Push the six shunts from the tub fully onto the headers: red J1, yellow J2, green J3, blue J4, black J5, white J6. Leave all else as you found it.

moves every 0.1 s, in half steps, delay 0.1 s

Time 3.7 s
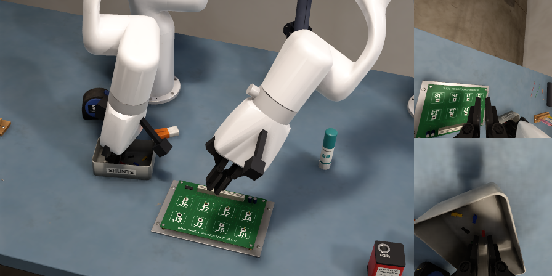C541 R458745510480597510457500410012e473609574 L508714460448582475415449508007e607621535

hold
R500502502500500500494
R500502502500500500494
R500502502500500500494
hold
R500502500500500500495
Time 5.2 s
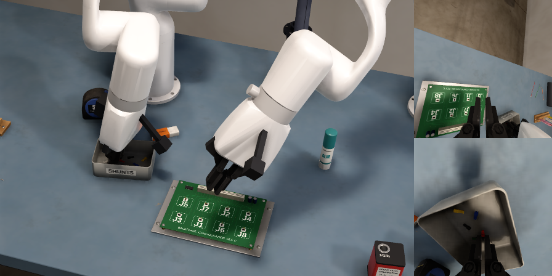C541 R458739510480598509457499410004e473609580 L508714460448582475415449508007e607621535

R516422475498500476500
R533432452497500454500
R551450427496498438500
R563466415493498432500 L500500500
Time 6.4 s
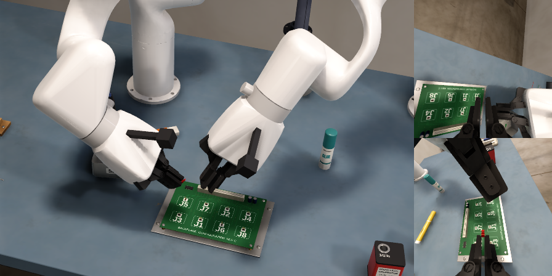C541 R492724470577564497475526407004e475614546 L504713461448582475415449508007e605622536

R518500483495502485500 L492506501
R507500495
hold
R500500500
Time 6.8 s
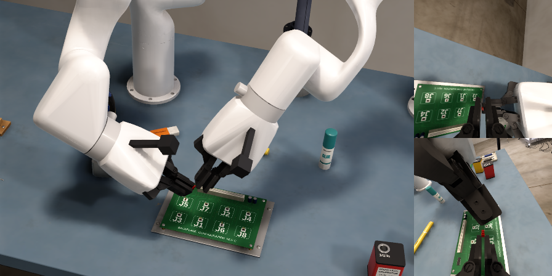C541 R494724468581558495476526407004e475616543 L503714462448582475415449508007e604623535

hold
L498504502
L492514503
L489520508
L489520508
L491512506
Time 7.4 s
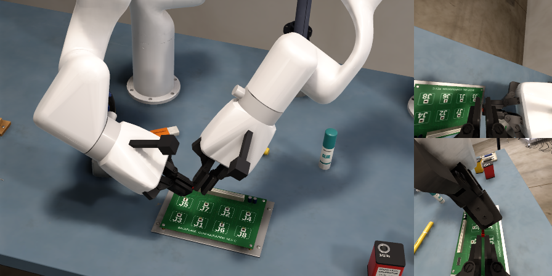C541 R494724468581558495476526407004e475616543 L502716463448582475415449508007e602624535

hold
hold
L500500500
L500502500500500500493
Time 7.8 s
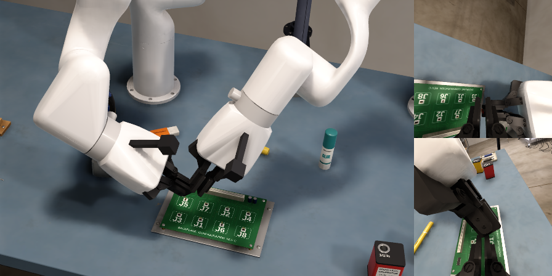C541 R494724468581558495475526407004e475616543 L501718463448582475415449508007e602624535

hold
hold
hold
hold
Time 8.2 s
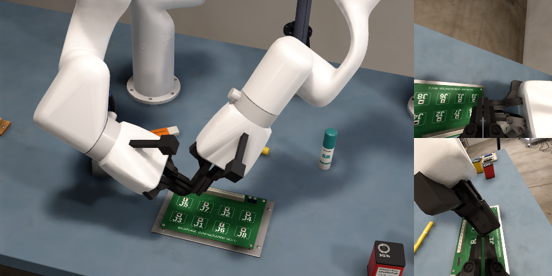C541 R494724468581558495476526407004e475616543 L501718463448582475415449508001e602625534

hold
hold
hold
R500500500500500500510
R500500500500500500506
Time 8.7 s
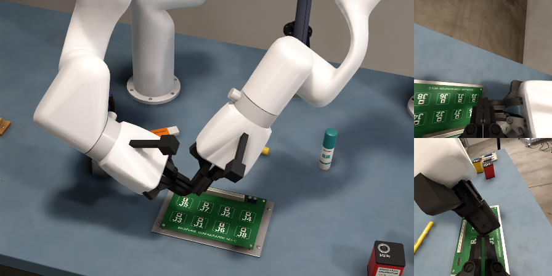C541 R494724468581558495476526407004e475616543 L501718463448582475415449508001e602625534

hold
hold
hold
hold
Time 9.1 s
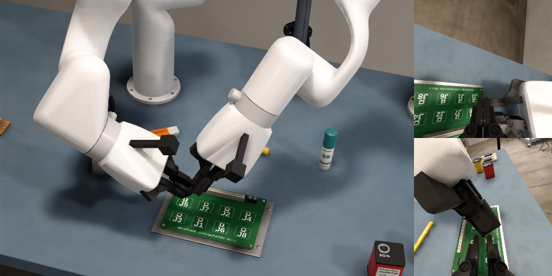C541 R494724468581558495476526407012e475616543 L501718463448582475415449508001e602624534

R492500503 L500498500
R479502505 L502494498
R462500514511512508500 L504496499495510497500
R450496528532530521500 L505506505491528493500
R447492547548548533500 L503518516482552491500
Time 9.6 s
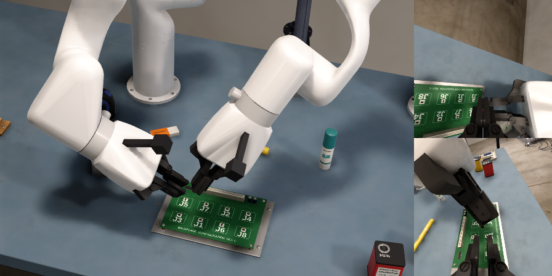C541 R489724470579561494470530409012e474614548 L501717463449582475414450513001e603624534

R445496564557564539500 L503528520476574488500e520508462
R455500574555572542500 L503532520471586486500
R464502579549576541500e474488642 L503534518470590491500
R477504581541578540500e506500635 L500536514469592495500
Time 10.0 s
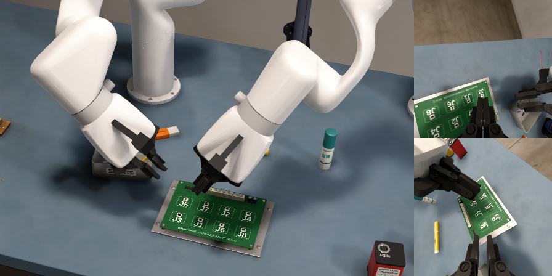C541 R479723483557582491427544447012e468609573 L502723467447584488430464562001e607626526

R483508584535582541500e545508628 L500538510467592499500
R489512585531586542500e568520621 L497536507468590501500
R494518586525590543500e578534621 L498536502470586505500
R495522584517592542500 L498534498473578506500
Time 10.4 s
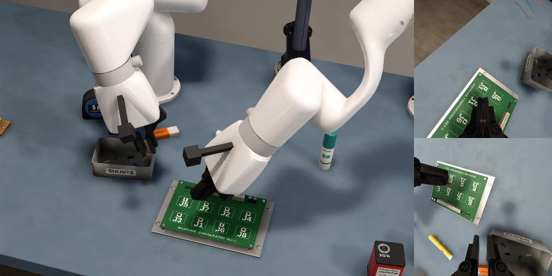C541 R476725501521597488404523516012e479613598 L501731469445583506490487599001e612633513

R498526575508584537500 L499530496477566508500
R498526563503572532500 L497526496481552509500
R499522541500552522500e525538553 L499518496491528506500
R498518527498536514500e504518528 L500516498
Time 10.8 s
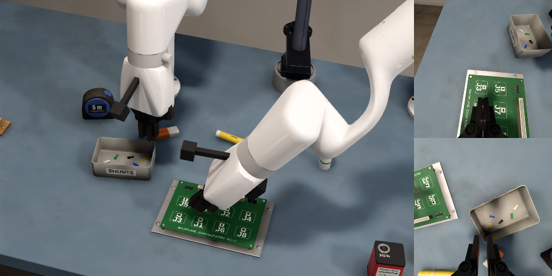C541 R475730513494599487419503559012e490623616 L501736468444582514525500597001e614640505

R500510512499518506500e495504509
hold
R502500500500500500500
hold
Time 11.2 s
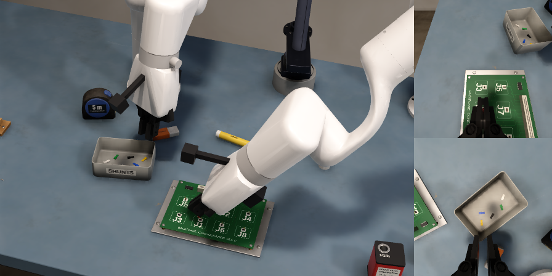C541 R475732516488598487427500568012e489624617 L501738468444582515526500597001e614641505

hold
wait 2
L503502504
L503502506
hold
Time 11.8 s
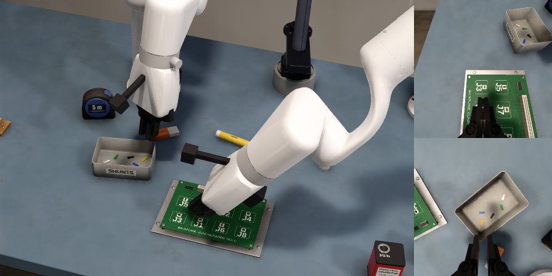C541 R475732516488598487427500568012e489624617 L502738469445582515526500597001e614641505

L500502502
hold
L500506502
L500506500
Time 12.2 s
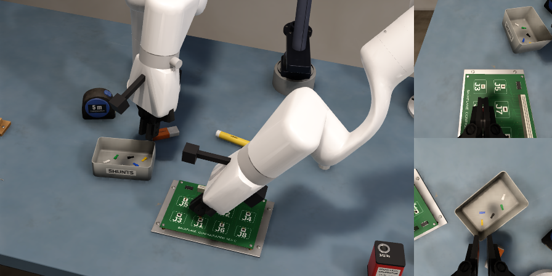C541 R475732516488598487427500568012e489624617 L502738469444582515526500597001e614641505

L500508502
hold
hold
R500500500500512498500 L500502500
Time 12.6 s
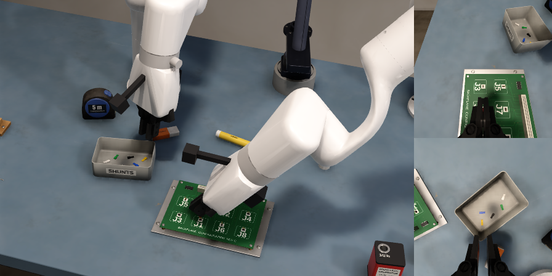C541 R475732516488598487427500568012e489624617 L502738469444582515526500597001e614641505

R500500500498522498500e500498498 L500498500500500498500
R500500500497528496500 L498496500496500490500
R500500500497524496500 L496496501495500483500
R500500500498516498500 L496496501495500483500
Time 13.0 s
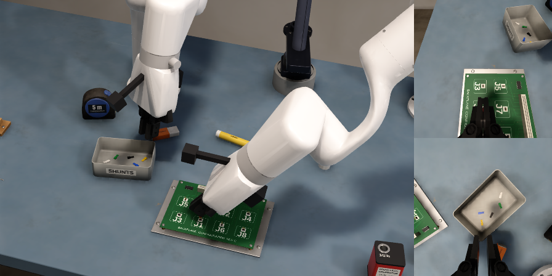C541 R475732516488599488438502578012e490624617 L501738469448584514526500597001e611640508

L498500500496500487500
L500500498497500492500
L498498500
hold
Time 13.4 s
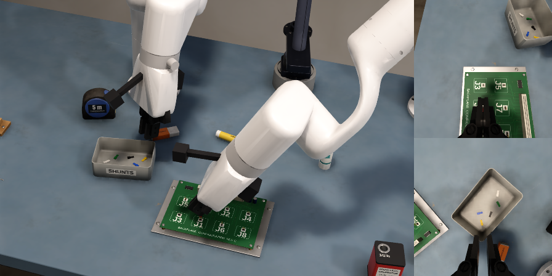C541 R475732516488598487441503581012e490624617 L501738469455588512526500597001e608639510

hold
hold
hold
L500502500
hold
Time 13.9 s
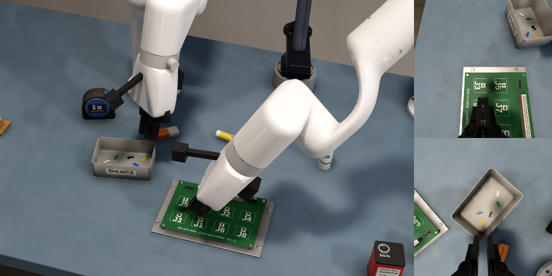C541 R475732516488598487441503581012e490624617 L501738469455588512526500597001e608639510

L500504500
hold
L500504502
L500506502
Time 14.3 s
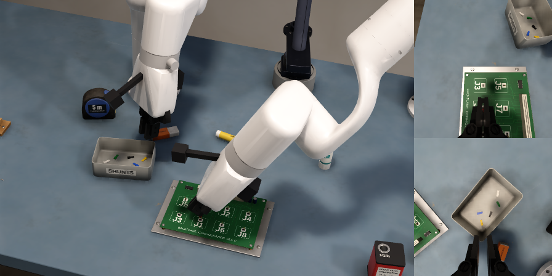C541 R475732516488598487441503581012e490624617 L501738469455588512526500597001e608639510

L502508502
hold
hold
hold
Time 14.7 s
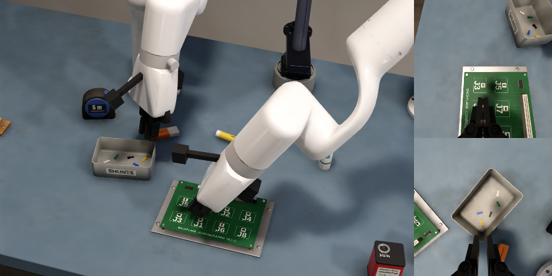C541 R475732516488598487441503581012e490624617 L501739469455588512526500597001e608639510

hold
L500506500
L500508500
L502510502
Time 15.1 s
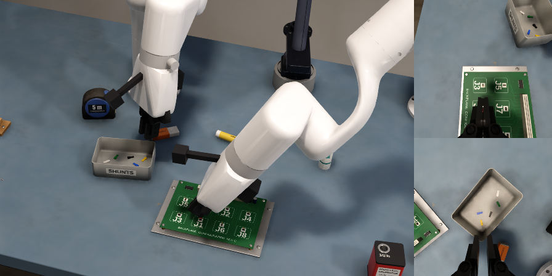C541 R475732516488598487441503581012e490624617 L501739469455588512526500597001e608639509

L502510502
L502508502
L502508502
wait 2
R482514479502472502500 L502506500502500498510
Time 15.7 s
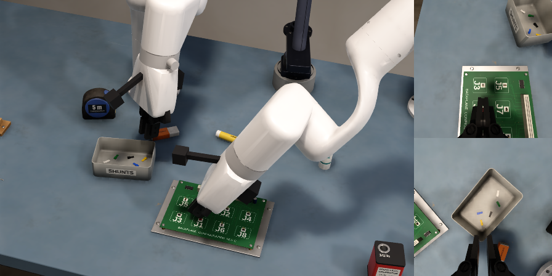C541 R475732516488598487441503581012e490624617 L501740469454588512526501597001e608640509

R467528459505448505500 L500504500502500498506
R470540466505458505500 L500502500500500500500
R490540485500482502500 L496492499
R498546502
